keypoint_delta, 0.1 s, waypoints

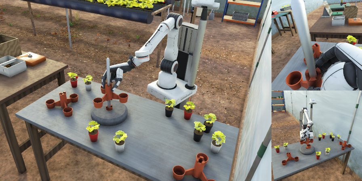R -139 757 1233, -31 76 -57, -88 0 47, 35, tips 22 38 176, 34 94 178, 9 94 177, -15 61 79, -31 60 72. Base. Camera 967, 2 53 85, 100 -4 0

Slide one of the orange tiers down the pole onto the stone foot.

R500544499487503509513503495t502518495i499491498m500492497r500501500l501500500 B500500500
